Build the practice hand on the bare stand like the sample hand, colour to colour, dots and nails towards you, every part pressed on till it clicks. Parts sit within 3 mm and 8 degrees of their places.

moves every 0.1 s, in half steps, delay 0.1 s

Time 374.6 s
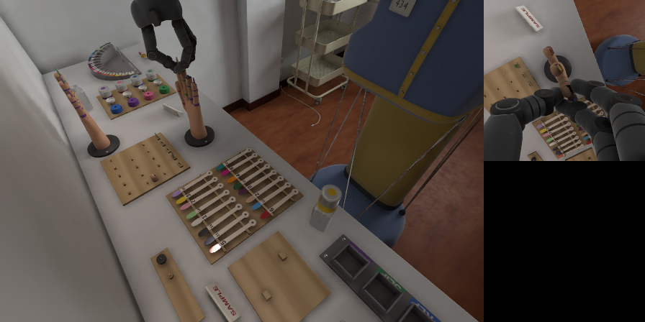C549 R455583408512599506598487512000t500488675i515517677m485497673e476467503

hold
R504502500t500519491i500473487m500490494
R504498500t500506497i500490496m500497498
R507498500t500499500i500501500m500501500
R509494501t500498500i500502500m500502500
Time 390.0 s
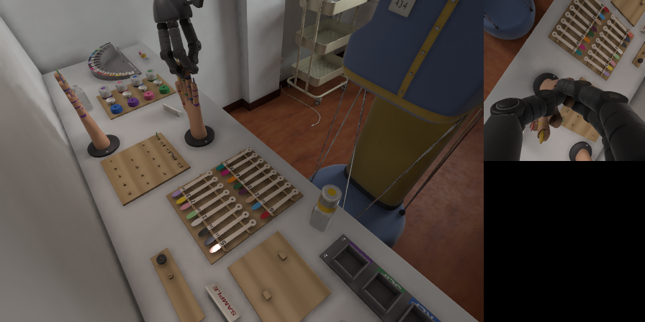C549 R463584405512595470460478411000t500491673i515499673m485519679e473505536

R502518501500482500500e496508495
R501518498502488501500
R503518499501506498500
R505516503497510498500
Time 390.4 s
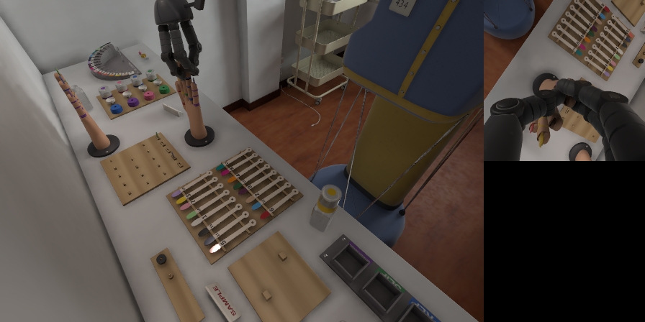C549 R463585404513595471462477410000t500491673i515499673m485519679e472505536

R503514506492504498500
hold
hold
hold
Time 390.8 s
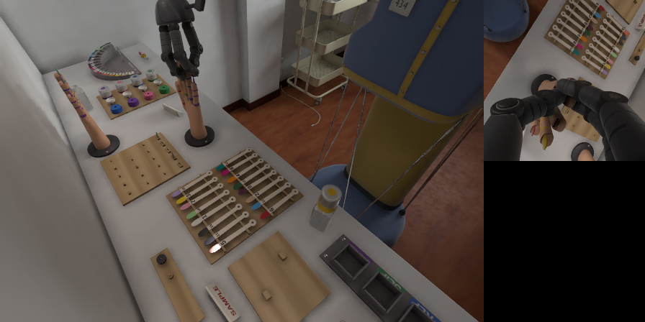C549 R463586405512593466458474413000t500491673i515499673m485519679e474508540

R503504499t500513493i500492496m500484494
R503498499t500501500i500499500m500499500
R502498497t500499500i500501500m500501500
R501496494t500498500i500503500m500502500
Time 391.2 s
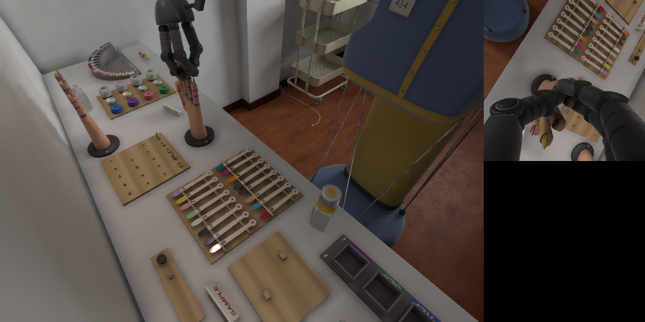C549 R463586405512593467458474413000t500490673i515499674m485520679e474508540

R502484497t500497500i500504500m500503500
R504468498t500495501i500511502m500504500
R504454498500496500500t500494501i500515503m500502499
R502448497501490503500t500494502i500514503m500498499e504476493
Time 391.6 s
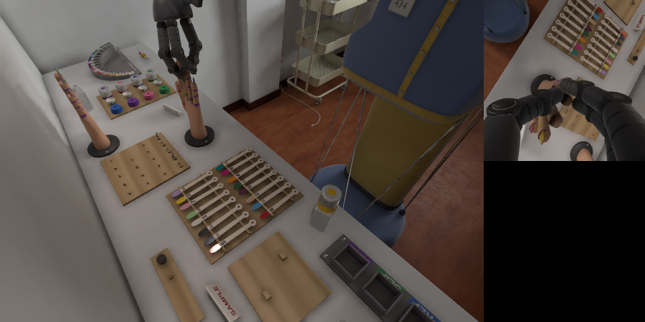C549 R462583404513593467458475413005t500486674i515504674m485523679e473506539

R497454494501480505500t500495501i500510502m500497499e505460487
R494466490500470507500t500500502i500502502m500495500e504452477
R490478485500466507500m500495500e497462473
R487488483499466509500t500502500i500499500m500497500e492478470
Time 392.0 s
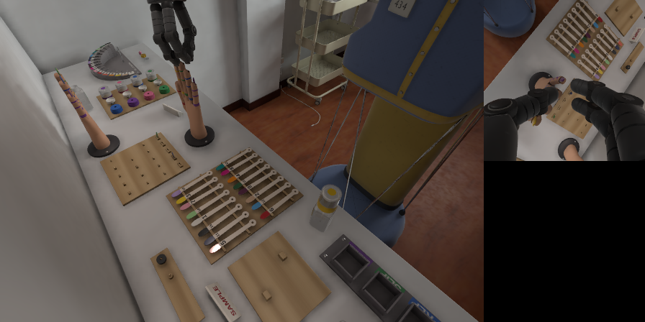C549 R462574403514594469472474408017t500480676i515518678m485521678e474498536

R487498483499464509500t500511496i500491497m500490497e490486469
R487504483498466511500t500501500i500499500m500498500
R488508481498466511500t500498501i500501501
R486512480498466511500
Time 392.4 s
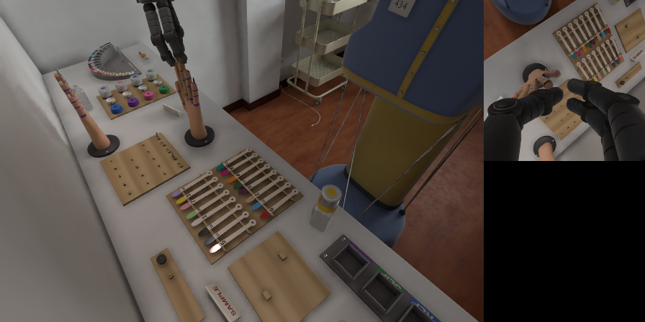C549 R458573400516595472499472404004t500487675i515513677m485514677e473493529

R487516479497466510500
R484520479495466509500i500501500
R484522479495466509500e489500475
R484526479495466509500e490500473
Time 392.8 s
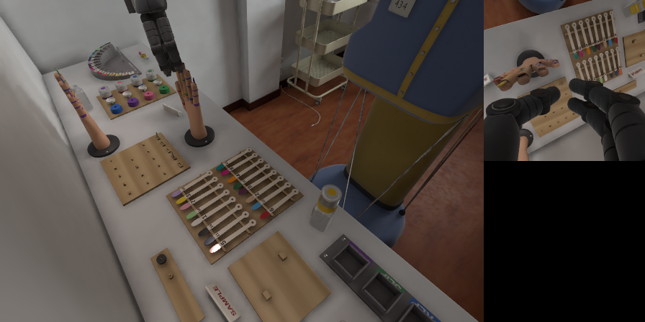C549 R454577395516595474526471408011t500483676i515516678m485516678e470493522

R484530479495466509500e488506477
R486534480495466509500e487512479
R483536481493468508500e488512477
R483540481492466507500
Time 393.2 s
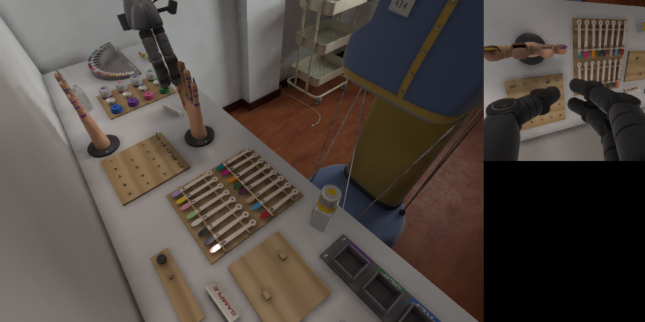C549 R450584391518595476551470419011t500483676i515516678m485516678e468493516

R484542479492466507500
R486548480492466507500
R486552480492466507500
R485558482492466507500e486520473
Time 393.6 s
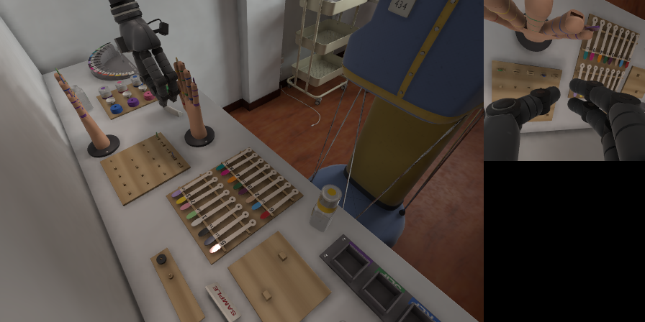C549 R446595387520595475571468437011t500483676i515516678m485516678e465496511

R485564482491466504500
R487568483491466504500
R488580484491466504500
R490586485491468504500e482538467
